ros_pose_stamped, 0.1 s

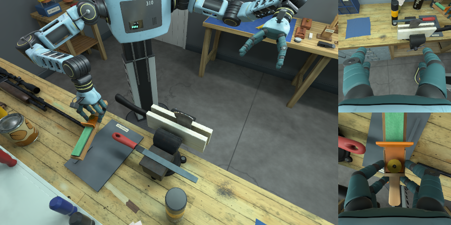R 444 -349 166, 21 -6 -98, -58 -81 -8, 36, tips 19 -26 130, 19 26 130, -19 18 130, -19 -18 131. L 623 263 388, 36 -65 -67, -87 -49 0, 112, tips 19 66 131, 19 -66 131, -19 -66 131, -19 66 131. Base. Camera 993 -260 753, -58 26 -77, 41 91 0
right_pose: {position: {x: 0.4441, y: -0.3491, z: 0.1658}, orientation: {x: -0.945, y: 0.308, z: -0.111, w: 0.005}}
right_gripper: {position: 0.0356}
right_thumb: {thumb_x: 0.0185, thumb_y: -0.0258, thumb_z: 0.1302}
right_index: {index_x: 0.0186, index_y: 0.0260, index_z: 0.1304}
right_middle: {middle_x: -0.0186, middle_y: 0.0179, middle_z: 0.1303}
right_ring: {ring_x: -0.0186, ring_y: -0.0181, ring_z: 0.1307}
left_pose: {position: {x: 0.6235, y: 0.2625, z: 0.3880}, orientation: {x: 0.790, y: -0.460, z: 0.350, w: 0.205}}
left_gripper: {position: 0.1117}
left_thumb: {thumb_x: 0.0186, thumb_y: 0.0661, thumb_z: 0.1311}
left_index: {index_x: 0.0186, index_y: -0.0661, index_z: 0.1310}
left_middle: {middle_x: -0.0186, middle_y: -0.0661, middle_z: 0.1310}
left_ring: {ring_x: -0.0186, ring_y: 0.0661, ring_z: 0.1310}
base: {forward: 0.0000, left: 0.0000, turn_left: 0.000}

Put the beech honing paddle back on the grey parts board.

right_pose: {position: {x: 0.4468, y: -0.3536, z: 0.0993}, orientation: {x: -0.940, y: 0.311, z: -0.135, w: -0.033}}
right_gripper: {position: 0.0207}
right_thumb: {thumb_x: 0.0181, thumb_y: 0.0029, thumb_z: 0.1186}
right_index: {index_x: 0.0196, index_y: -0.0200, index_z: 0.1014}
right_middle: {middle_x: -0.0176, middle_y: -0.0221, middle_z: 0.1044}
right_ring: {ring_x: -0.0176, ring_y: 0.0229, ring_z: 0.1037}
left_pose: {position: {x: 0.6231, y: 0.2626, z: 0.3882}, orientation: {x: 0.790, y: -0.459, z: 0.350, w: 0.206}}
left_middle: {middle_x: -0.0186, middle_y: -0.0662, middle_z: 0.1310}
left_ring: {ring_x: -0.0186, ring_y: 0.0662, ring_z: 0.1310}
base: {forward: 0.0002, left: -0.0001, turn_left: 0.000}
